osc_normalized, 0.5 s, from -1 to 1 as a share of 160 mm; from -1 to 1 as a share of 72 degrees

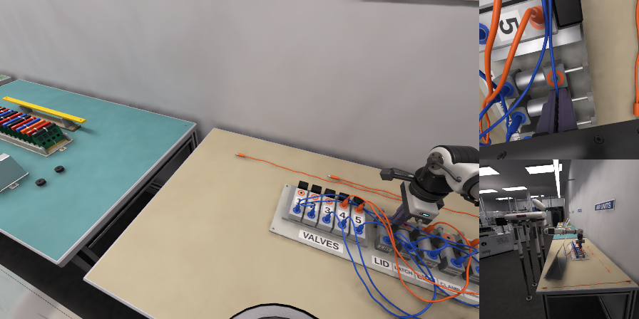R 712 -246 62, 0 0 -100, 100 1 0, 2. Base. Camera 246 32 592, 67 29 -69, 39 -92 0

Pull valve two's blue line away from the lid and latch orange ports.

[0.138, 0.000, 0.027, 0.000, 0.000, 0.000, 0.99, 0.000, 0.000, 0.000]
